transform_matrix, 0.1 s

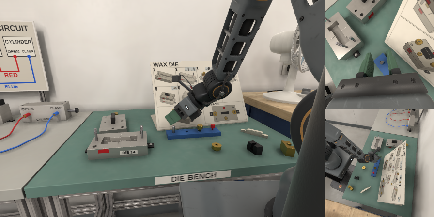R 446 189 76, 31 67 -67, 90 -43 -1, 34. Base. Camera -90 234 276, 95 -2 -30, -2 -100 -1
matrix: 0.294 0.903 0.314 0.446 0.601 -0.430 0.674 0.189 0.743 -0.009 -0.669 0.076; gripper: 0.034
base: 0.000 0.000 0.000

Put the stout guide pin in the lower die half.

matrix: 0.293 0.903 0.313 0.446 0.602 -0.429 0.674 0.189 0.743 -0.009 -0.669 0.071
